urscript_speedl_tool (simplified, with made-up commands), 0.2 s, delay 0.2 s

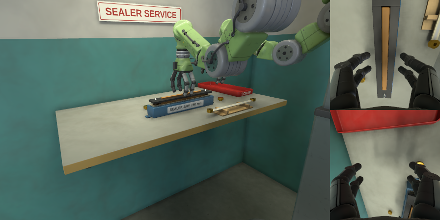R 259 168 1079, -21 94 28, 47 35 -81, 109, tips 18 -61 147, 18 63 147, -18 64 147, -18 -64 147. L 74 198 865, -2 100 3, 50 4 -87, 67, tips 19 42 147, 18 -41 146, -18 -42 147, -18 42 147. Base. Camera 288, -1 32 95, 100 4 0

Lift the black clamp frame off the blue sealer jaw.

right: speedl(in_tool([-0.010, 0.013, -0.007, -0.02, 0.00, 0.00]), a=5)
right: rq_move(86)
right: set_thumb([0.000, 0.019, 0.004])
right: set_index([0.000, -0.040, -0.003])
right: set_middle([0.000, -0.039, -0.001])
right: set_ring([0.000, 0.040, 0.000])
left: speedl(in_tool([0.000, 0.004, 0.017, -0.01, 0.02, 0.00]), a=5)
left: rq_move(149)
left: set_thumb([0.000, -0.015, 0.000])
left: set_index([0.000, 0.014, 0.000])
left: set_middle([0.000, 0.014, 0.000])
left: set_ring([0.000, -0.014, 0.000])
set_base([0.000, 0.000, 0.00])
